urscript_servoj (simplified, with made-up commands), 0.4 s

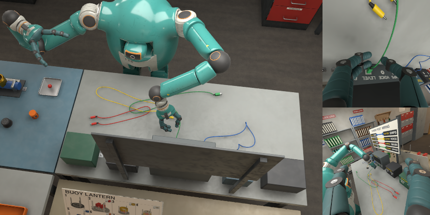R joints 35 60 49 119 -58 85 -84, 336 -296 442, 46 88 -14, 85 -48 -22, 126, tips 0 -75 146, 12 74 147, -12 74 147. L joints 114 57 -107 114 80 -79 11, 470 220 77, 25 35 -90, -38 89 25, 20, tips 0 19 146, 12 -18 147, -12 -18 146. Torso joints 470. Base. Camera 1055 241 1469, -44 -6 -90, -12 99 -1
right: servoj([0.6086, 1.0485, 0.8543, 2.0721, -1.0080, 1.4861, -1.4672])
right: rq_move(0)
right: set_thumb([0.000, -0.075, 0.146])
right: set_index([0.012, 0.074, 0.147])
right: set_middle([-0.012, 0.074, 0.147])
left: servoj([1.9857, 1.0006, -1.8706, 1.9960, 1.3970, -1.3804, 0.1953])
left: rq_move(215)
left: set_thumb([0.000, 0.019, 0.146])
left: set_index([0.012, -0.018, 0.147])
left: set_middle([-0.012, -0.018, 0.146])
set_torso([0.470])
set_base([0.000, 0.000, 0.0000])

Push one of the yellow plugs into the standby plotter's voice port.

right: servoj([0.6110, 1.0519, 0.8568, 2.0698, -1.0064, 1.4870, -1.4669])
left: servoj([1.9267, 1.3086, -1.8120, 2.1618, 1.4071, -1.0816, 0.2816])
left: rq_move(214)
set_torso([0.469])
set_base([0.000, 0.000, -0.0001])
